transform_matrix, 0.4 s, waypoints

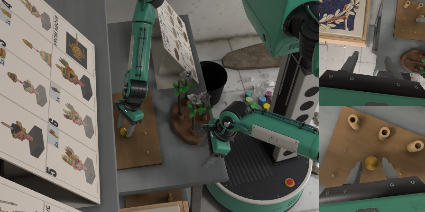R 665 16 60, 36 16 -92, 40 -91 0, 51. L 455 362 308, 38 -8 -92, -21 -98 0, 66. Camera 728 1007 1467, -13 -60 -79, -96 27 -5
right matrix: 0.840 0.405 0.362 0.665 0.373 -0.914 0.157 0.016 0.395 0.003 -0.919 0.060; gripper: 0.051
left matrix: 0.900 -0.207 0.384 0.455 -0.192 -0.978 -0.078 0.362 0.392 -0.003 -0.920 0.308; gripper: 0.066

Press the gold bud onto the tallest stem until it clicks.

right matrix: 0.838 0.405 0.366 0.672 0.372 -0.915 0.158 0.019 0.399 0.004 -0.917 0.042
left matrix: 0.899 -0.207 0.385 0.454 -0.192 -0.978 -0.078 0.361 0.393 -0.003 -0.920 0.309
